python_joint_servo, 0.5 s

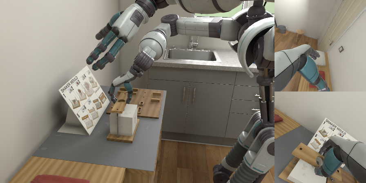R joints 102 32 -106 112 -136 72 -89, 664 9 193, 0 0 -100, 100 3 0, 50, tips 21 22 153, 29 92 155, 6 93 155. L joints 14 119 13 124 -106 80 -12, 601 499 606, 78 -4 -63, 19 -94 30, 119, tips 21 14 152, 30 -130 154, 6 -130 154. Torso joints 541. Base. Camera 345 1180 787, 18 -90 -41, -98 -20 1
right.servo_j([1.773, 0.550, -1.844, 1.957, -2.376, 1.262, -1.556])
right.gripper.move(0.050)
right.move_thumb(0.021, 0.022, 0.153)
right.move_index(0.029, 0.092, 0.155)
right.move_middle(0.006, 0.093, 0.155)
left.servo_j([0.238, 2.081, 0.222, 2.169, -1.858, 1.391, -0.207])
left.gripper.move(0.119)
left.move_thumb(0.021, 0.014, 0.152)
left.move_index(0.030, -0.130, 0.154)
left.move_middle(0.006, -0.130, 0.154)
torso.move(0.541)
base.move(0.000, 0.000, 0.000)

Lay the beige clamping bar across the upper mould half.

right.servo_j([1.763, 0.557, -1.845, 1.961, -2.396, 1.257, -1.538])
right.gripper.move(0.035)
right.move_thumb(0.023, 0.049, 0.147)
right.move_index(0.029, 0.075, 0.151)
right.move_middle(0.006, 0.083, 0.152)
left.servo_j([0.238, 2.082, 0.223, 2.170, -1.857, 1.391, -0.206])
